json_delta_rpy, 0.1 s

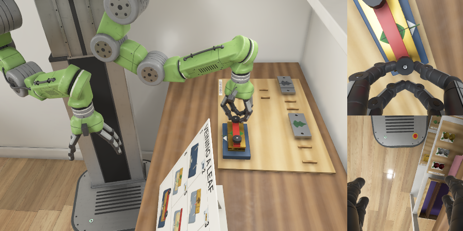R 316 38 92, 0 0 -100, 0 100 0, 126, tips 18 -74 147, 18 74 147, -18 74 147, -18 -74 147. L 214 530 75, 0 0 -100, -61 -79 0, 22, tips 19 18 145, 18 -20 146, -18 -4 146, -18 5 146. Base. Camera 1057 242 755, -79 6 -61, 12 99 -7

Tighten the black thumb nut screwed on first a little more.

{"left": {"position": {"x": 1.0, "y": 0.7, "z": 0.0}, "rotation": {"roll": 0.0, "pitch": 0.1, "yaw": -3.4}, "grip": 0.06}}
